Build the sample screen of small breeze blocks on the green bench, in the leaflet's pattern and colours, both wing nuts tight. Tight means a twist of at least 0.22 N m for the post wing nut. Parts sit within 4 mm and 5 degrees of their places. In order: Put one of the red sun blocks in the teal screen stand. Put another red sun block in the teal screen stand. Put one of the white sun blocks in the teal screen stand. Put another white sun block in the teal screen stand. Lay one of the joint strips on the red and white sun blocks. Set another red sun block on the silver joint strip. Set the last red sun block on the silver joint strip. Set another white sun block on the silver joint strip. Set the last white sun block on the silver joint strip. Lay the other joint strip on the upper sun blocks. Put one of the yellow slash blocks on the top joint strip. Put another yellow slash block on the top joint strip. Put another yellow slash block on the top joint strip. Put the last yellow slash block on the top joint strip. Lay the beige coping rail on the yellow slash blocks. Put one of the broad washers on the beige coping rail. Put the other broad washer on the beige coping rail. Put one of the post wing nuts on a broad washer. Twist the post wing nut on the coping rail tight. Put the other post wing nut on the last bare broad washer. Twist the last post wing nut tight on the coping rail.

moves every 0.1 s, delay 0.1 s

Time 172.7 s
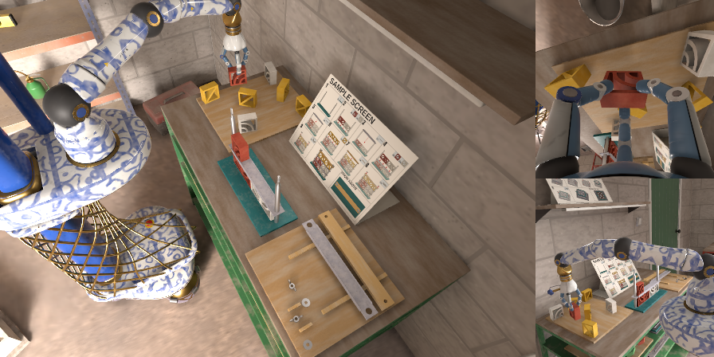C554 R468709546501600496597497474040t500473646i523514646m474515648e410632493

R509463456499482500500e489453483
R512474445499477501500e492454476
R513478439499475501500
R513479439499475501500
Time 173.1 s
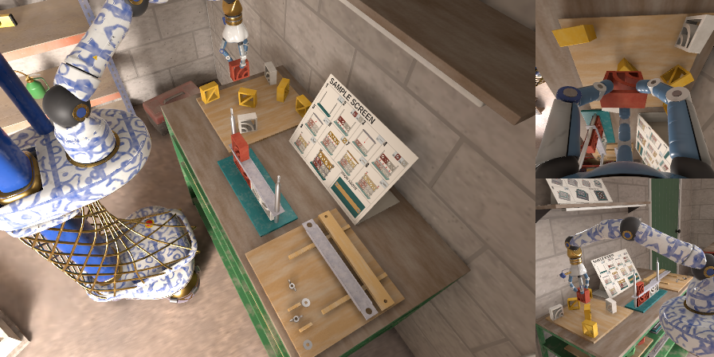C554 R472693529503600496600497500040t500473646i523514646m474515648e406612485

R513479439499474501500
R513479439499474500500
R514479438499475500500
R513479439499475501500
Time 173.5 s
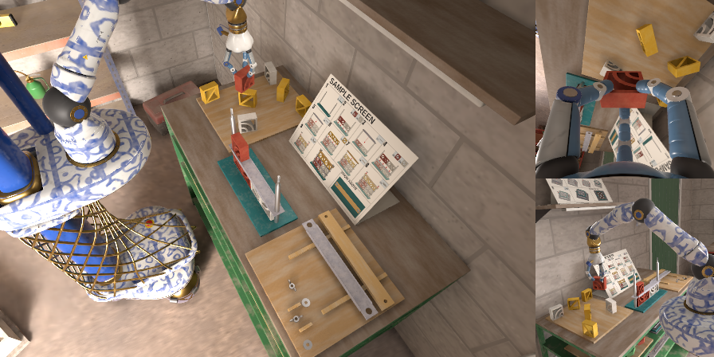C554 R478684502504600498592497538040t500473646i523514646m474515648e406596469

R513480439499474501500
R513483439499474500500
R514492438499474500500
R514503439499473501500
